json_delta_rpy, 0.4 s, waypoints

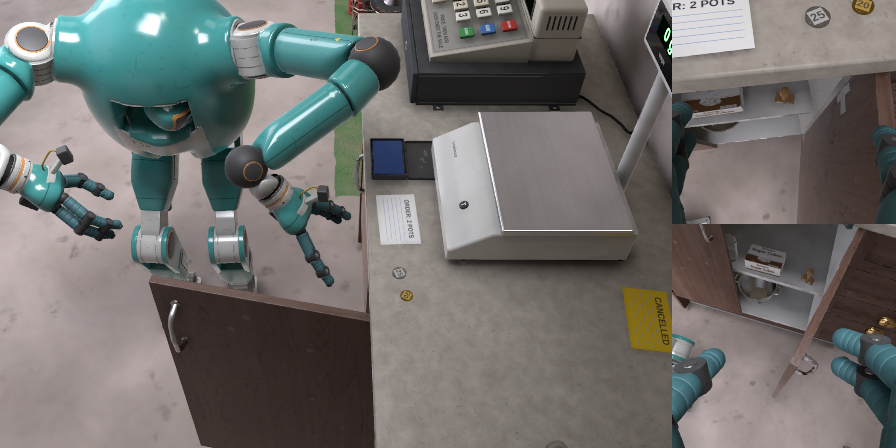R 525 2 1026, -12 72 -68, 94 30 15, 79, tips 0 -53 145, 12 43 146, -12 43 146. L 511 389 918, 9 63 -77, 99 -16 -1, 126, tips 0 75 146, 12 -74 147, -12 -74 147. Camera 1348 385 1945, -66 1 -76, 0 100 1

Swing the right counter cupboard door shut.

{"right": {"position": {"x": 67.7, "y": 49.8, "z": -56.6}, "rotation": {"roll": -1.1, "pitch": 2.2, "yaw": -4.4}, "grip": 0.52, "thumb": {"thumb_x": 0.0, "thumb_y": 9.2, "thumb_z": 0.1}, "index": {"index_x": 0.0, "index_y": -3.1, "index_z": 0.1}, "middle": {"middle_x": 0.0, "middle_y": -3.1, "middle_z": 0.1}}, "left": {"position": {"x": 20.2, "y": 4.7, "z": 81.3}, "rotation": {"roll": -3.5, "pitch": 0.4, "yaw": -2.0}, "thumb": {"thumb_x": 0.0, "thumb_y": -0.3, "thumb_z": 0.0}, "index": {"index_x": 0.0, "index_y": 0.1, "index_z": 0.1}, "middle": {"middle_x": 0.0, "middle_y": 0.3, "middle_z": 0.5}}}
